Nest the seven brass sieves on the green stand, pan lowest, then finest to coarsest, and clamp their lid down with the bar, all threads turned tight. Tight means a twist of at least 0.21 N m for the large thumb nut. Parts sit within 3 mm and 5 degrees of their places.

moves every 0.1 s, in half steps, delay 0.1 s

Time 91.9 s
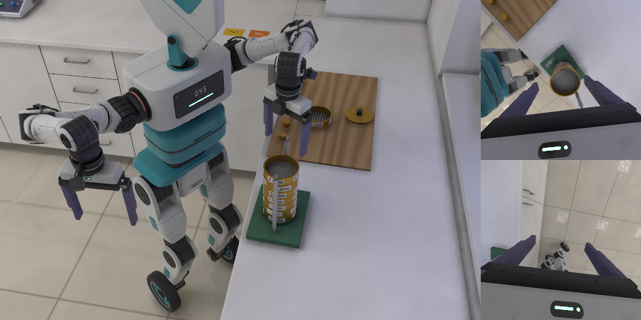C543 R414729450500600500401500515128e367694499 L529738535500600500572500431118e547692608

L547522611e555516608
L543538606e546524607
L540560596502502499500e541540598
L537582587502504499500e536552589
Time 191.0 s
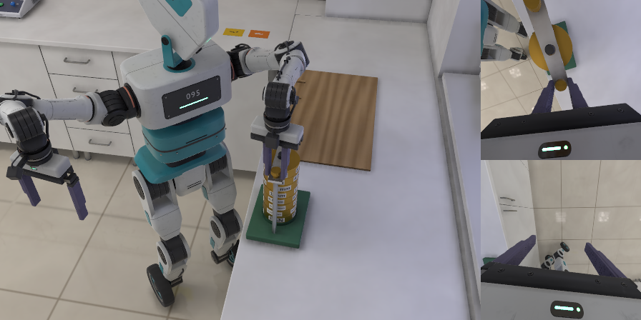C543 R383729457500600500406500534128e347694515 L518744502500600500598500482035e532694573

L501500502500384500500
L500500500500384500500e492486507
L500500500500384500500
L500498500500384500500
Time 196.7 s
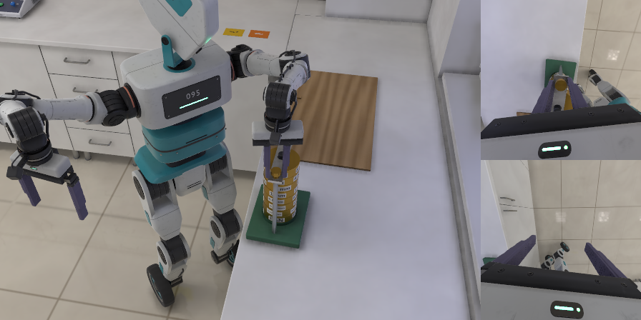C543 R383729457500600500406500534128e347694515 L518744501500600500401500490035e534701571

L499500503500396500500
L498500501500386500500
L500500500500386500500e499490505
L500500500500386500500
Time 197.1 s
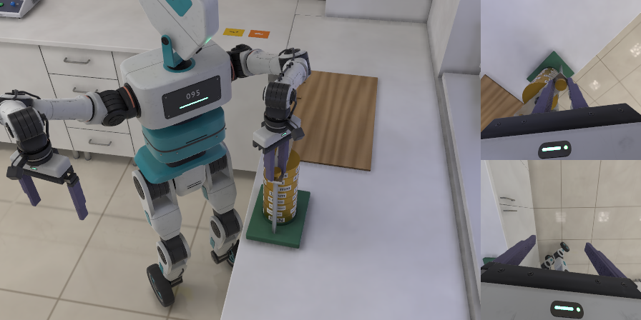C543 R383729457500600500406500534128e347694515 L518744502500600500441500419035e534699572

L500500500500384500500
L500500500500386500500e498490504
L502500499500386500500
L500500500500386500500e495488503
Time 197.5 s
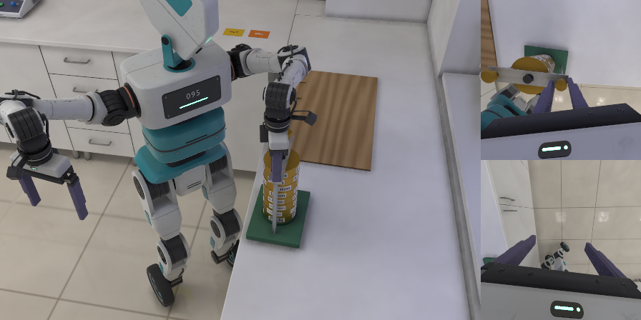C543 R383728457500600500406500534128e347694515 L518744502500600500525500403035e534697572

L500500500500386500500
L498500501500386500500
L500500500500386500500e493488504
L500500500500386500500
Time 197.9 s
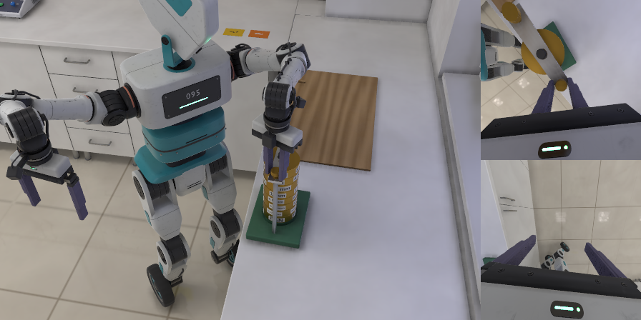C543 R383729457500600500406500534128e347694515 L518744502500600500590500457035e532695573

L500498500500384500500
L500500500501384502500e493488504
L500500500501386502500
L500500500500386500500
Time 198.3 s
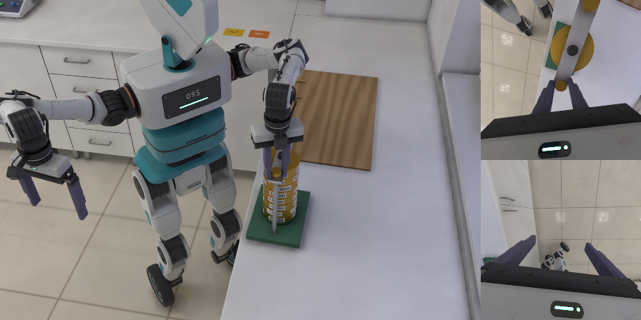C543 R383728457500600500406500534128e347694515 L518744502500600500590500543035e531693574

L500500500500386500500e492486507
L501500502500386500500
L500498500500386500500
L500500500500386500500e491486505
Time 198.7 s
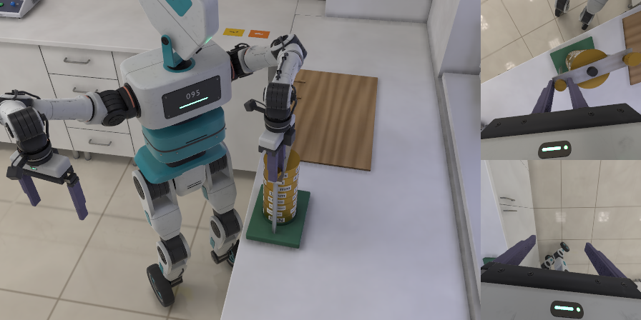C543 R383728458500600500406500534128e347694515 L518744502500600500514500599035e529690574

L500500500500386500500
L498500501500386500500
L500500500500386500500e487486505
L500500500500386500500
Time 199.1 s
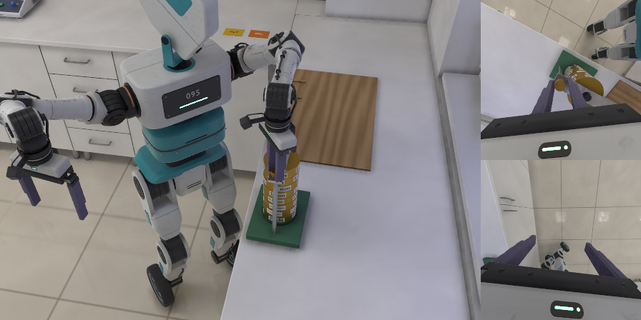C543 R383729457500600500406500534128e347694515 L518744502500600501432499574035e527687575

L500498500499412498479
L500500500500458500500
hold
hold
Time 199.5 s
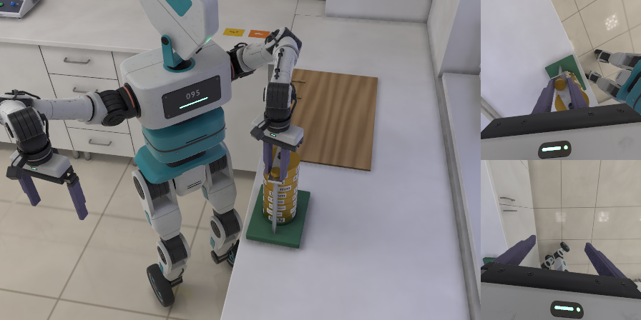C543 R383729457500600500406500534128e347694515 L518744502500600500414500551029e526686576

hold
hold
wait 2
L498500501500550500500e503502501
L498500501500598500500
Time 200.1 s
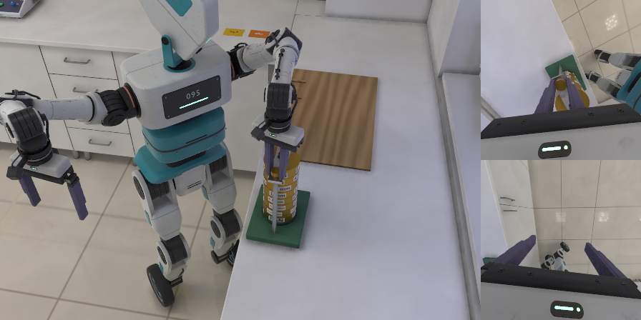C543 R383729457500600500406500534128e347694515 L518744502500600500417500555028e526686576

L498500501500614500500
L498500501500616500500e511510498
L498500501500616500500
L498500501500616500500
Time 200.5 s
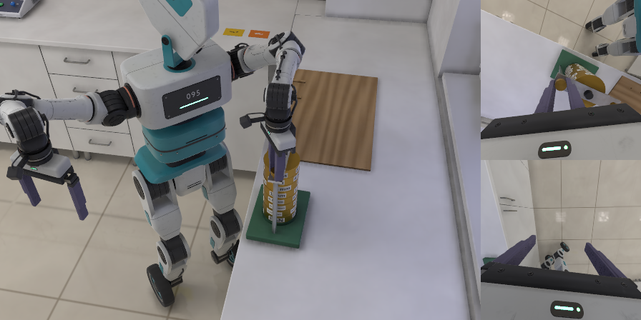C543 R383728457500600500406500534128e347694515 L518744502500600500488500599028e529689575

L497500502500616500500e511512498
L497500502501616502500
L498500504501616502500e508510498
L498500504501616502500
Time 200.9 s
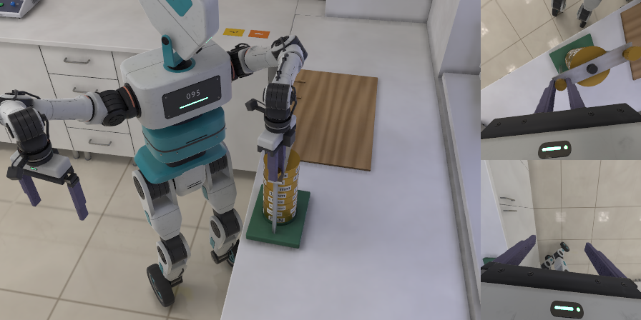C543 R383729457500600500406500534128e347694515 L518744501500600500568500573028e530692574

L498500504500616500500
L498500504500616500500e506510499
L499500503501618502500
L500500504500618500500
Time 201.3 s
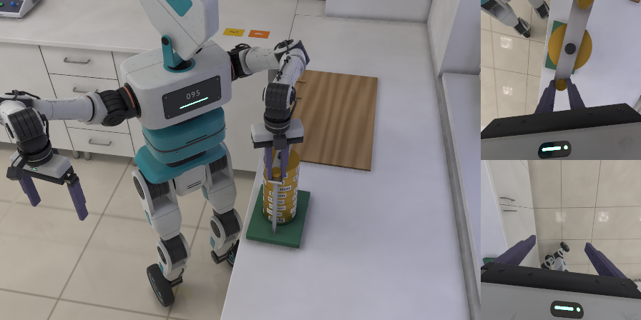C543 R383729457500600500406500534128e347694515 L518744501500600500600500494028e532695573

L500500504500616500500e509508499
L500500504502616499500
L500500504502616499500e502508496
L502500503502616499500
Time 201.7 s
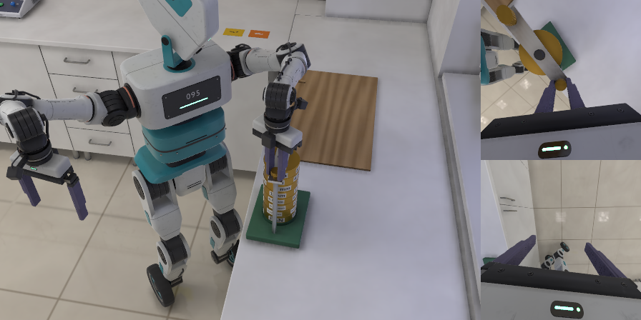C543 R383729457500600500406500534128e347694515 L518744501500600500559500419028e533697573

L502500503500618500500
L501500502500618500500e504506500
L501500502500616500500
L501500502500616500500
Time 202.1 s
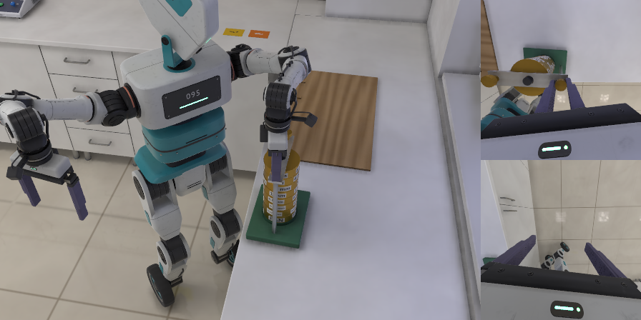C543 R383728457500600500406500534128e347694515 L518744501500600500475500403027e534699572

L501500502500618500500e503508498
L501500502500618500500
L501500502500616500500
L501500502500610500500e503506501
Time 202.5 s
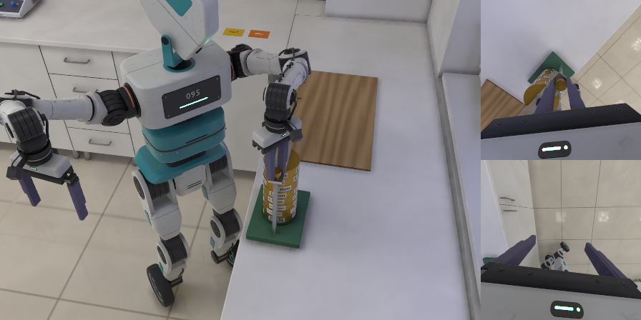C543 R383729457500600500406500534128e347694515 L518745502500600500410500457029e534701571

L500500500498570501500
L500500500
hold
hold
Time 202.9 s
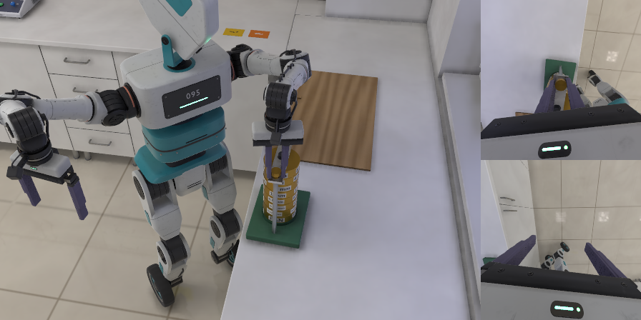C543 R383729457500600500406500534128e347694515 L518745502500600500400500496027e535701571

L500500500500504500510
L500500500500502500509
hold
hold
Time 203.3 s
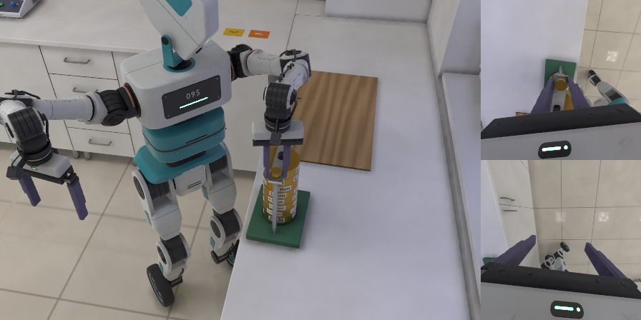C543 R383729457500600500406500534128e347694515 L518745502500600500400500497036e535701571

hold
hold
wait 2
L500480500
L499460503502496499503
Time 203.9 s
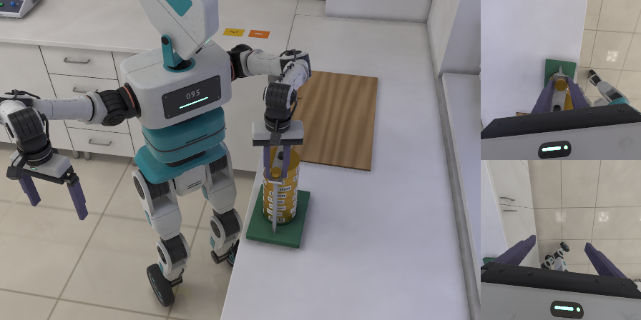C543 R383728457500600500406500534128e347694515 L518741502500600500400500497036e534700571

L503456512502474499500
L506464522500444500504
L509478532499418498500e521472532
L511494540500404500500e528466541
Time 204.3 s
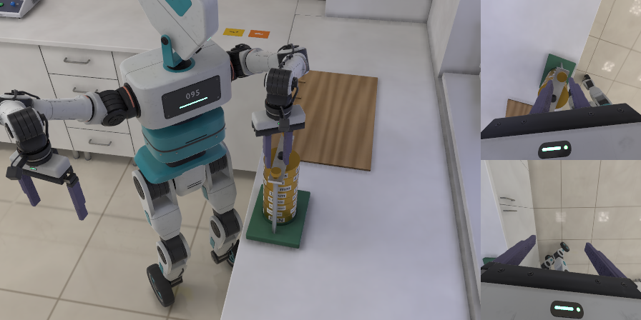C543 R383729457500600500406500534128e347694515 L519735507501600500413501451040e534695574

L510500542500398500500e532476544
L510500542501394502503e531482542
L509500541501394502500
L509500541501394502500
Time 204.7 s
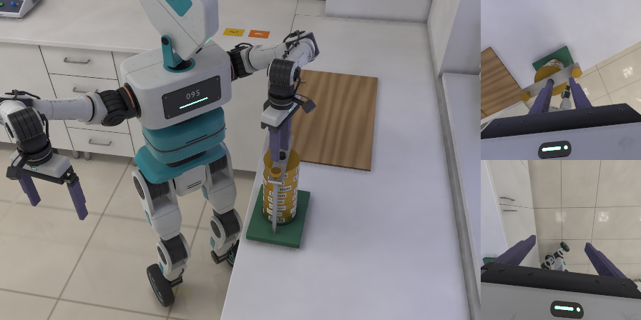C543 R383728457500600500406500534128e347694515 L521735515500600500466500406043e542691584

L509500541502394499500e521484541
L510498542502396499500e516478544
L510498542501396502500e514480545
L510500542501394502504e514482545
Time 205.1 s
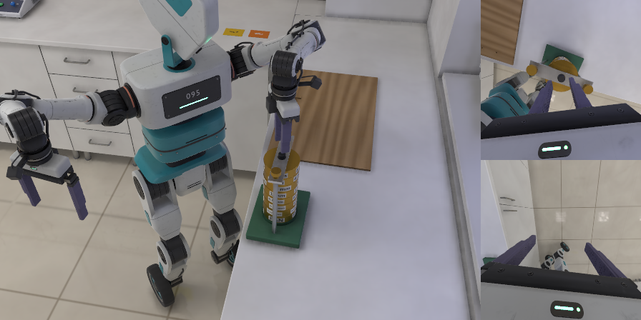C543 R382729457500600500406500534128e347694515 L524735526500600500553500415043e546687594

L509500541500394500500e511480544
L509500541500396500505e507480544
L509500541501396502500e504480546
L509500541501396502500e503480545
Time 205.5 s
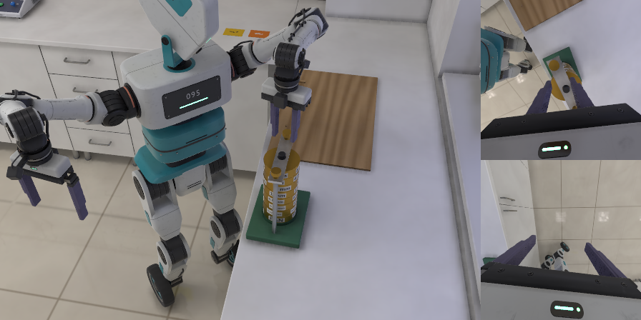C543 R383729457500600500406500534128e347694515 L526735535500600499598500480048e548682605

L509500541501396502500e501480546
L510502538501400502500e497482543
L507508528502428499500
L504514516502460499500
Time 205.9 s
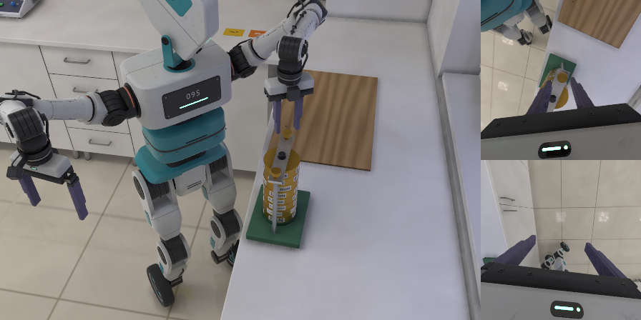C543 R383728458500600500406500534128e347694515 L528736542500600499592500539048e548679614

L502512508501482502500
hold
L500500500500500500500
hold
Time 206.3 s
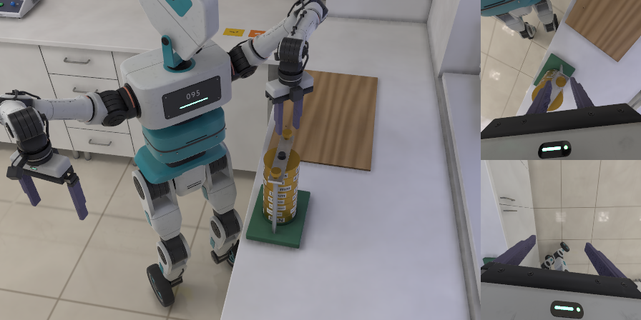C543 R383728458500600500406500534128e347694515 L528738543500600500589501546048e548679615

L499502498
L500512500
L500522500
L500528500
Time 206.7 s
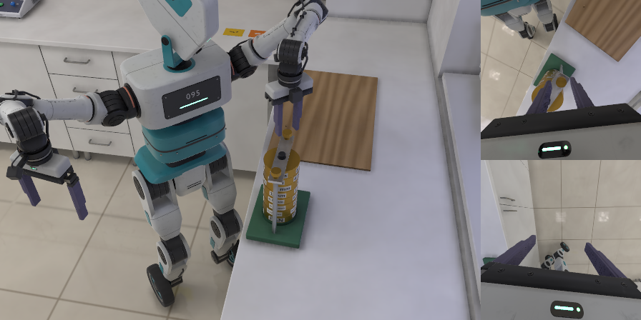C543 R383728458500600500406500534128e347694515 L528740543500600500589500546048e549680615

L502526499
L502514499
L500504500
hold
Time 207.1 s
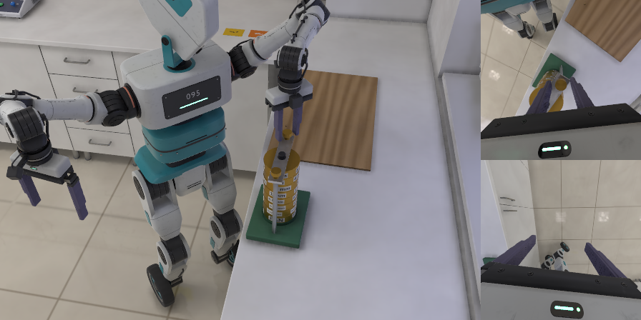C543 R383728457500600500406500534128e347694515 L528744543500600500589500546048e550681615

L500500500500500500465
L500500500
hold
hold
hold
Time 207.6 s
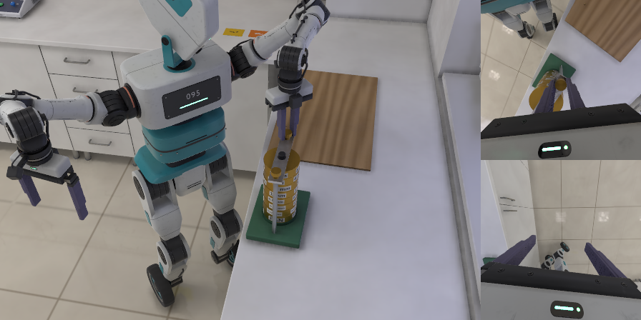C543 R383728458500600500406500534128e347694515 L528744543500600500589500546028e550681615

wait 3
L497500499500544500500e505504497
L497500499500588500500
L497500499500604500500e518524492
L498500501500606500500
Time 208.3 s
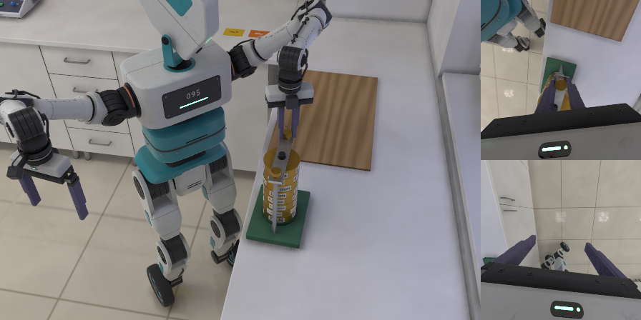C543 R383729457500600500406500534128e347694515 L528744543500600500600500495028e553684613

L500500500500606500500e516522491
L500500500500606500500
L499500498500604500500e511520491
L499500498500604500500
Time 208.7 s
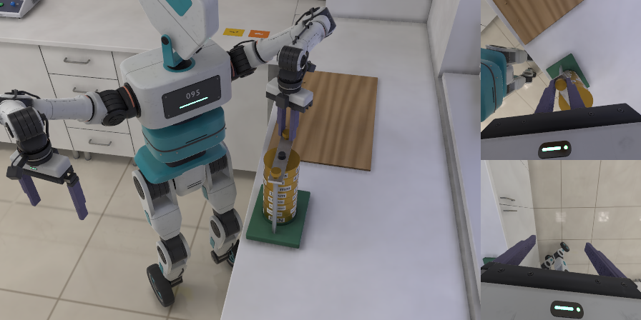C543 R383729458500600500406500534128e347694515 L528744543500600500566500425028e556689611

L499500498500604500500
L500500500498604501500e510520494
L500500500498606501500
L500500500500606500500e508518491
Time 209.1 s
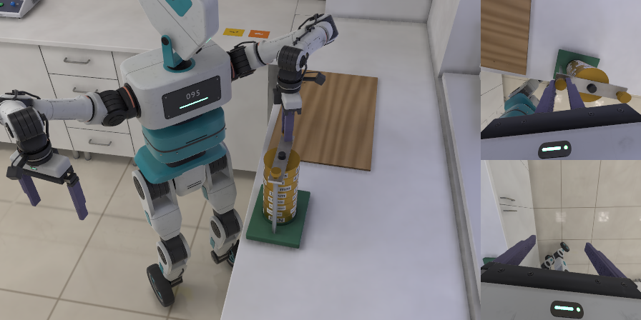C543 R382728458500600500406500534128e347694515 L528744543500600500482500402027e558694609

L500500500500604500500
L499500498500606500500e507518492
L499500498500606500500
L499500498500606500500e507518492
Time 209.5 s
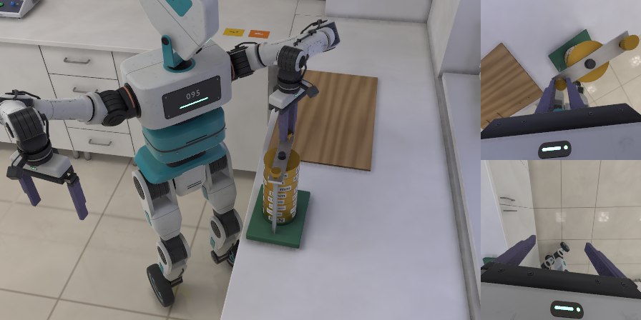C543 R383728458500600500406500534128e347694515 L528744543500600501423501436027e560698607

L499500498498606501500
L499500498500600500500e505516493
L500500500500562500500
L499500498500522500500
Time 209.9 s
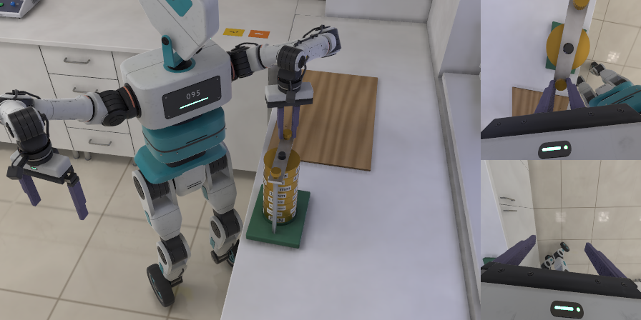C543 R383729457500600500406500534128e347694515 L528744543500600500400500495028e561701606

hold
hold
L498500501500502500510
L498500501500502500509
hold
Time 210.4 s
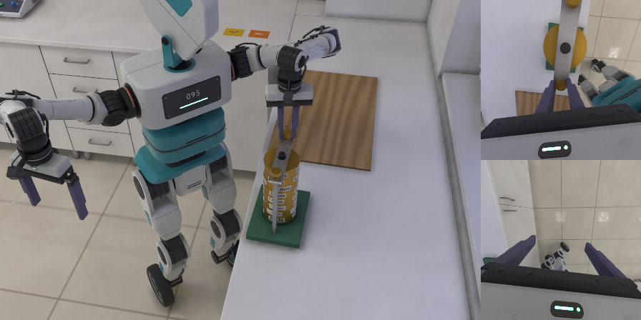C543 R383729457500600500406500534128e347694515 L528744543500600500400500497029e561701605

hold
hold
hold
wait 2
L500480500
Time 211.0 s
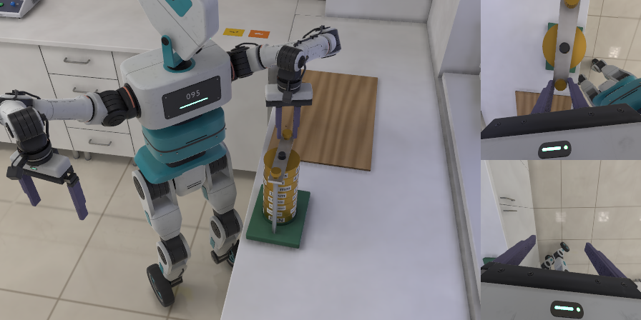C543 R383729457500600500406500534128e347694515 L528744543500600500400500498036e561701605

L506460506501498502523e493480504
L524458534500492500500e501472541
L547468565500482500540e512484574
L562484589500476500540e521504594
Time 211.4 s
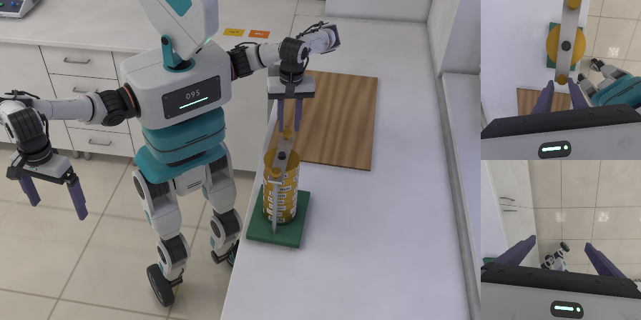C543 R382729457500600500406500534128e347694515 L532736548500600500400500493036e561697614

L567496593500476500540e519512602
L552500574501480502540e514516580
L532500548503486501525e506512547
L517500522e502506520
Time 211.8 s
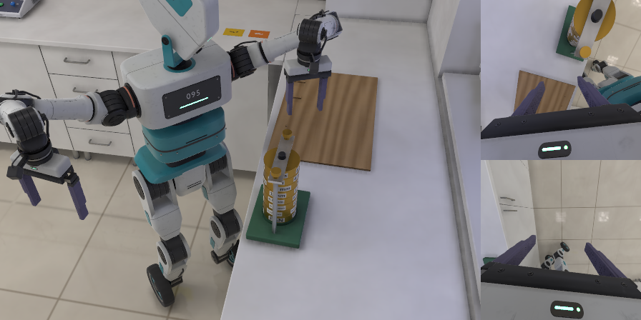C543 R383728458500600500406500534128e347694515 L544735565499600500403499476100e565700631

hold
hold
hold
hold
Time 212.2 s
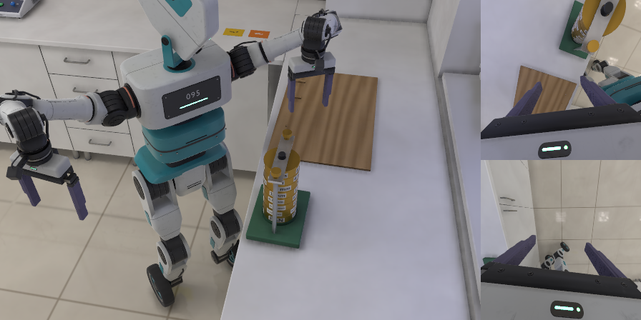C543 R383729457500600500406500534128e347694515 L546735567499600501403500475100e565700632

hold
hold
hold
hold
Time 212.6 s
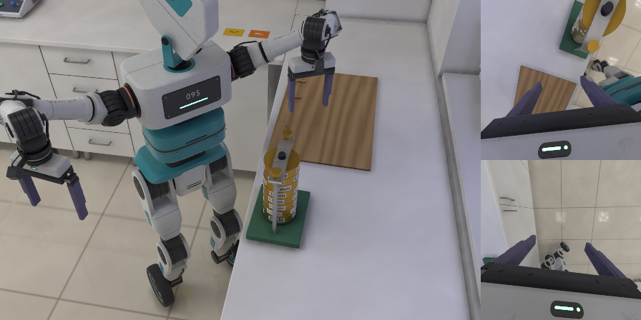C543 R383728457500600500406500534128e347694515 L546735567500600501403500475100e565700632

hold
hold
hold
hold
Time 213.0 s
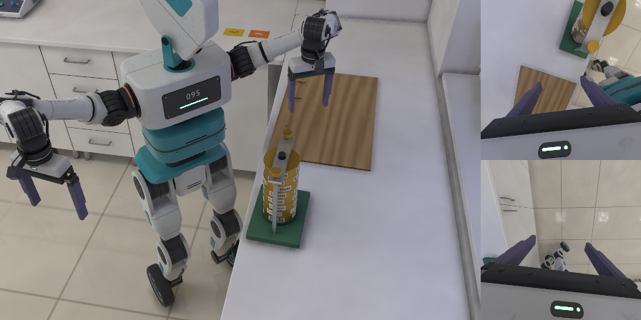C543 R383728457500600500406500534128e347694515 L546735567500600501403500475100e565700632

done
